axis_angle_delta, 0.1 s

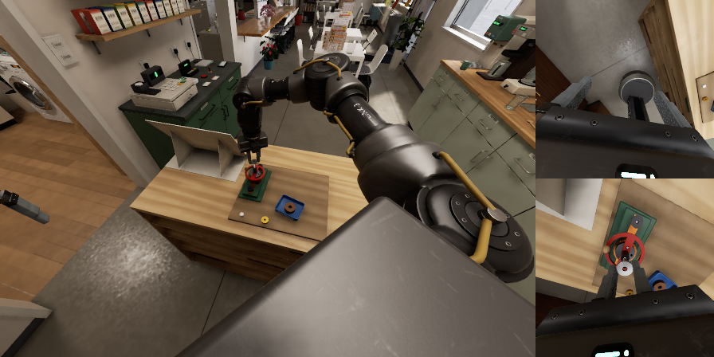R 608 -312 180, 0 0 -100, -24 -97 0, 27. L 549 316 360, 0 0 -100, 0 -100 0, 110. Head -35 49. Camera 114 -44 711, 54 -37 -76, -57 -82 0

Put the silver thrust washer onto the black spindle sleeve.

right position: 0.1 -0.1 -0.2; gripper: 0.0
left position: 0.0 0.0 0.0
